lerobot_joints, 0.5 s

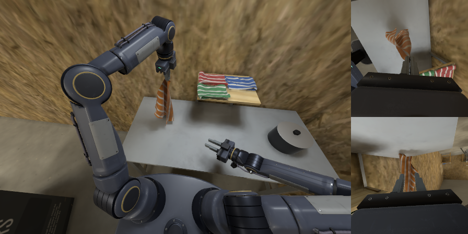R joints 80 52 51 138 66 17 -171, 362 -137 175, 50 80 -34, -85 53 0, 28. L joints -11 35 20 57 -35 89 -81, 574 126 435, 20 2 -98, 94 -29 19, 2. Torso joints 583. Base. Head 8 52. Camera 47 9 790, 61 9 -79, 14 -99 0
{"right_j1.pos": 79.9, "right_j2.pos": 52.2, "right_j3.pos": 51.2, "right_j4.pos": 137.7, "right_j5.pos": 65.7, "right_j6.pos": 17.0, "right_j7.pos": -171.4, "right_grip.pos": 25, "left_j1.pos": -11.0, "left_j2.pos": 35.1, "left_j3.pos": 20.2, "left_j4.pos": 57.1, "left_j5.pos": -35.3, "left_j6.pos": 88.7, "left_j7.pos": -80.8, "left_grip.pos": 2, "t1.pos": 583.2, "forward.pos": 0.0, "left.pos": 0.0, "turn_left.pos": 0.0, "pan.pos": 8.0, "tilt.pos": 52.0}

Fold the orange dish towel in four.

{"right_j1.pos": 79.9, "right_j2.pos": 52.2, "right_j3.pos": 51.2, "right_j4.pos": 137.7, "right_j5.pos": 65.7, "right_j6.pos": 17.0, "right_j7.pos": -171.4, "right_grip.pos": 25, "left_j1.pos": -18.4, "left_j2.pos": 34.5, "left_j3.pos": 18.8, "left_j4.pos": 50.1, "left_j5.pos": -29.2, "left_j6.pos": 105.7, "left_j7.pos": -62.3, "left_grip.pos": 1, "t1.pos": 583.2, "forward.pos": 0.0, "left.pos": 0.1, "turn_left.pos": 0.0, "pan.pos": 7.9, "tilt.pos": 51.9}
